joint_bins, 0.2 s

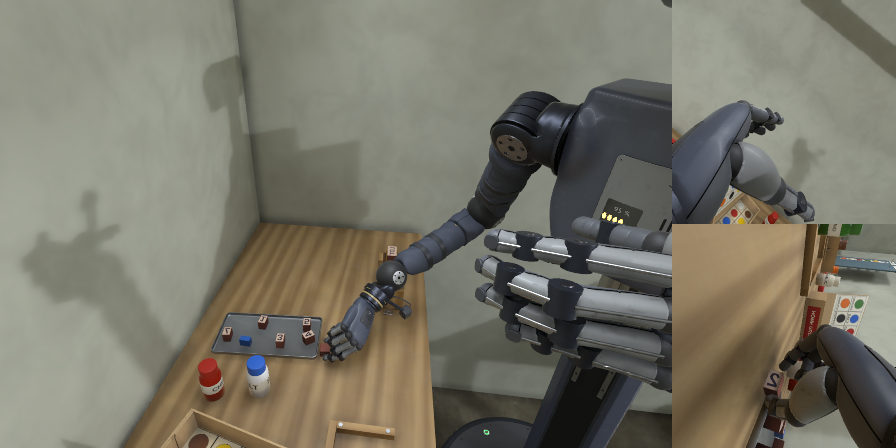R joints -31 22 11 104 55 -17 -99, 408 -397 18, 63 -50 -60, 63 78 0, 20, tips 15 22 124, 15 70 126, 7 43 74, -9 41 66, -21 39 60. L joints 47 13 -7 116 63 -69 66, 534 37 589, -2 -99 -14, -98 5 -21, 96, tips 15 12 123, 21 -106 124, 4 -106 125, -13 -107 122, -28 -104 102. Torso joints 809. Base. Camera 786 127 737, -52 -68 -51, -79 61 -1

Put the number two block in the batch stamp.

128 129 126 126 129 130 127 40 128 129 128 128 126 128 128 128 128 128 128 128 128 128 128 128 128 128 128 128 128 128 255 128 128 128 128 128 128 128 128 128 128 128 128 128 128 128 128 128 128 128
